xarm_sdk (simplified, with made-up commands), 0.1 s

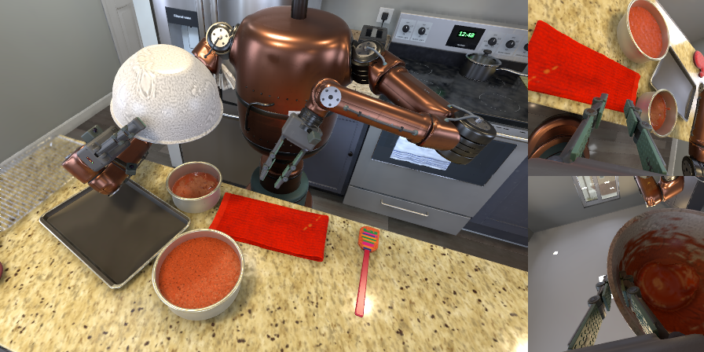R 611 -202 362, -3 78 63, -100 1 -6, 18. L 447 54 136, 43 -36 -83, 2 -91 41, 37. Camera 1029 175 712, -70 -18 -70, -28 96 4
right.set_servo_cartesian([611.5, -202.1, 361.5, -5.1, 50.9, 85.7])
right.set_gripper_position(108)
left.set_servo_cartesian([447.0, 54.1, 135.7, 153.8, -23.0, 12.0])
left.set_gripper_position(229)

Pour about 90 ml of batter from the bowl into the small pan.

right.set_servo_cartesian([616.4, -213.7, 376.9, -12.0, 45.4, 73.6])
right.set_gripper_position(3)
left.set_servo_cartesian([446.9, 54.2, 135.8, 153.7, -23.0, 12.0])
